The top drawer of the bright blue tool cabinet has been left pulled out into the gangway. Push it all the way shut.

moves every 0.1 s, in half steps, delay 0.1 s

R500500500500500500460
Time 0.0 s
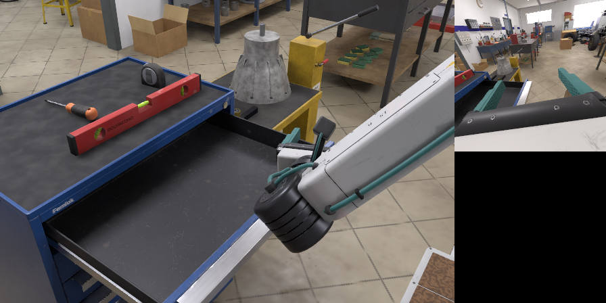C534 R546601410541507591591487460110

R503504499497498501460
R506510499492494502460
R509518497484488502500
R512526496479484503460
R514532497474482502460
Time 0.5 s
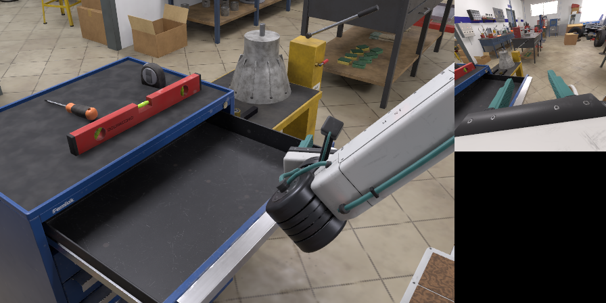C534 R547604410535515593593485467055

R513538499472480503460
R511540498471480504500
R508542498469480503500
R506542499469478503500
R503544499471478504500
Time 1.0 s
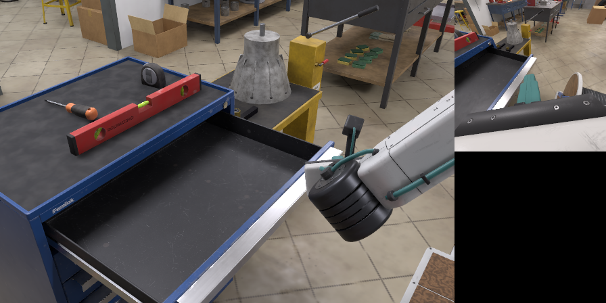C534 R550615409517541590598481491000

R500546500471478504500
R496546502469478503500
R495546504469478503500
R493548503471478504500
R491550503471478504500
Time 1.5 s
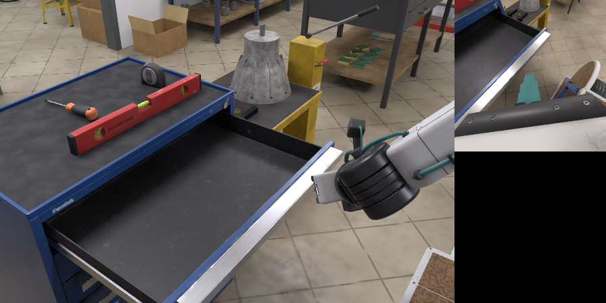C534 R550628410497565576598485516000

R488552504470480501500
R484552506469480503500
R484552506471478504500
R483554508471478504500
R480556508469478503500
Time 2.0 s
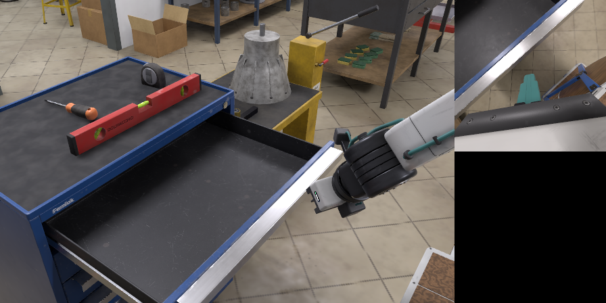C534 R546643411482583552592496538000

R477552509472480503500
R479546510476482503500
R482538509481484504500
R486530507484488502500
R488522504487492501500
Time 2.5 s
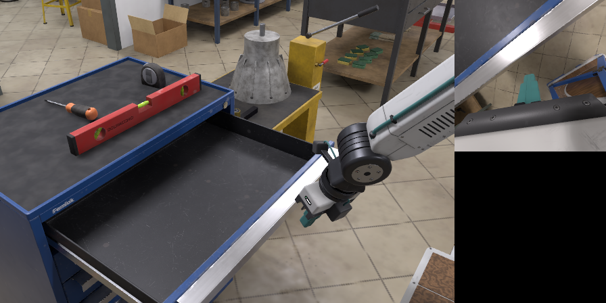C534 R540656414473592528584509553000

R491516503492494502500
R495508504
R499504502
hold
hold
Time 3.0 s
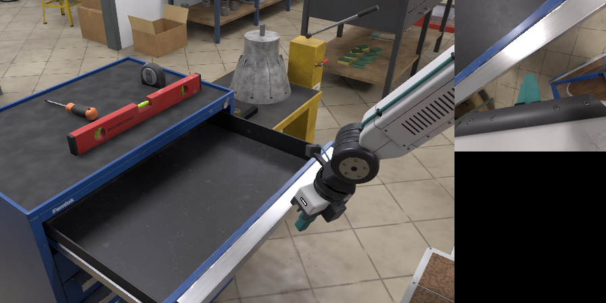C534 R538659415471593522582512555000

R498500499
R489500505
R481502514
R477502516
R476500518502498501500
R469500525
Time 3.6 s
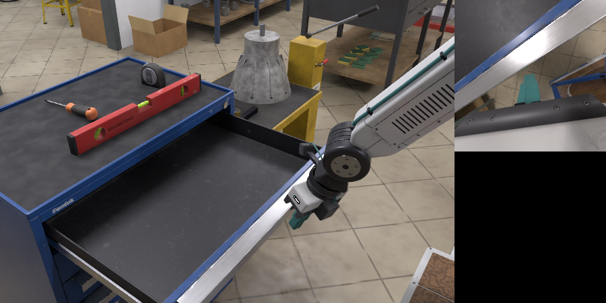C534 R535659417471593522583512555000

R460500531501500503500
R445502542502500504500
R436502548502500504500
R427502554502500504500
R422502558504500505500
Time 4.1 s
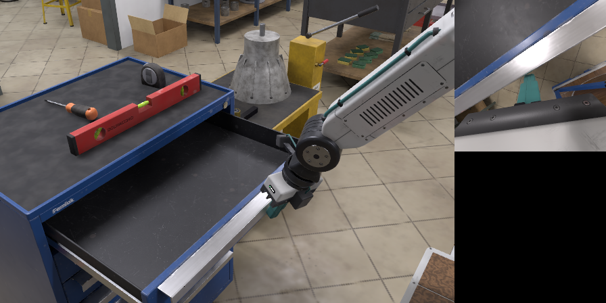C534 R522659426469592523582513556000

R421502560504500505500
R422502558502500504500
R422502558502500504500
R422502558504500505500
R422502558504500505500
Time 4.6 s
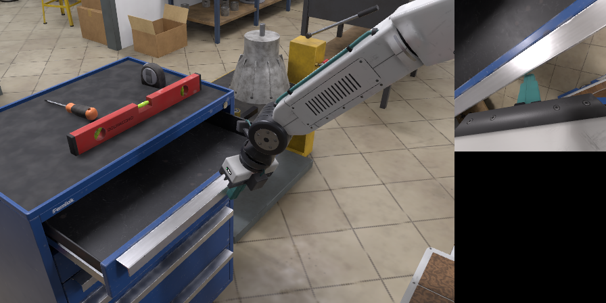C534 R501660442466591525581515556000

R422502558504500505500
R426502556504500505500
R431502552502500504500
R438500545502500504500
R446500541502500504500
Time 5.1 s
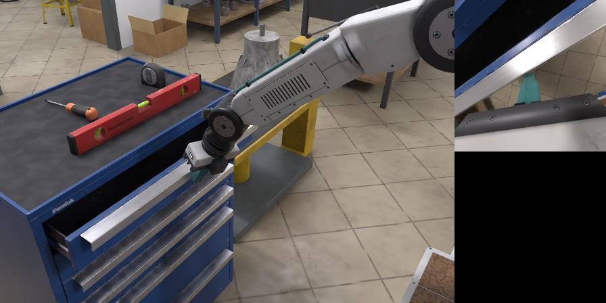C534 R480660458463589528581516557000

R452500535502500504500
R458500530
R467500524
R473500518503498502500
R481500514
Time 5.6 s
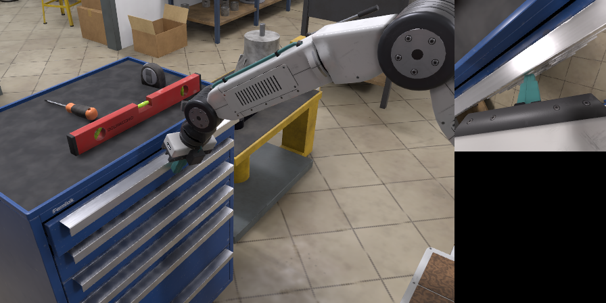C534 R468660467462588529581517557000

R489500509501500503500
R495500504
hold
hold
R514500490498500499500
R530496477499500497540
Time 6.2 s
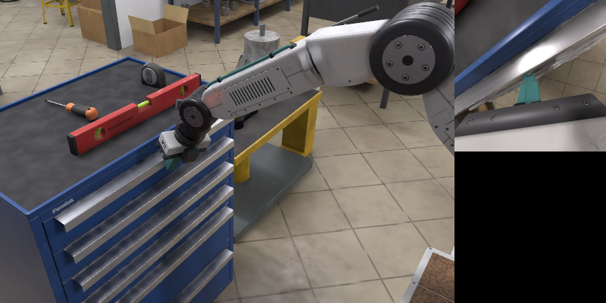C534 R465660469460587530580517557000

R545488465499500497540
R556480456498500496540
R560468454496500495540
R556460456496500495540
R548460465496500495540
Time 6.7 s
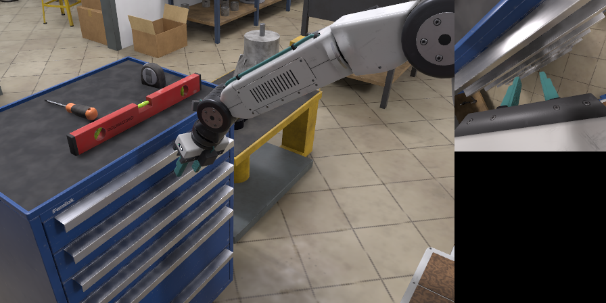C534 R478656459463589528581516557040

R538464473497500498540
R525472481497500498530
R515480488
R507490493
R504496498
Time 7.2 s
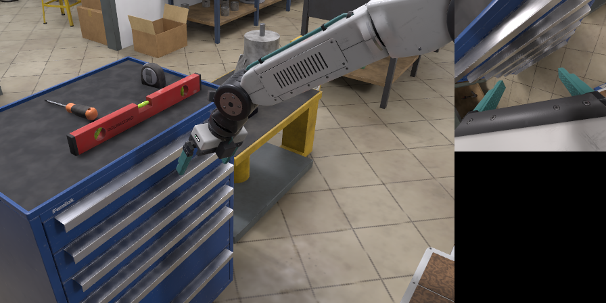C534 R487647453465590526581515557110

hold
hold
hold
hold
hold
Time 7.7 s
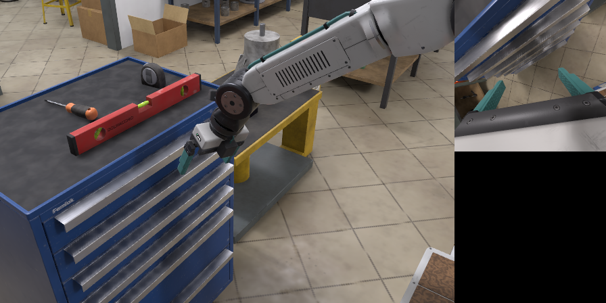C534 R487647452465590526581515557110

hold
hold
hold
hold
hold
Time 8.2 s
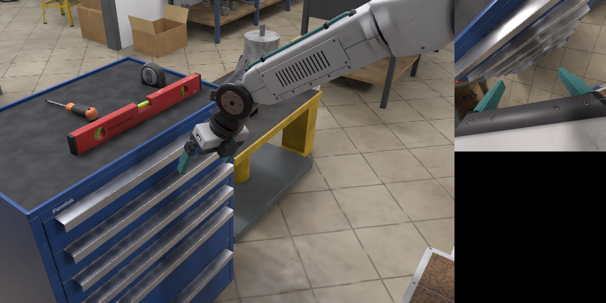C534 R487647452465590526581515557110

done
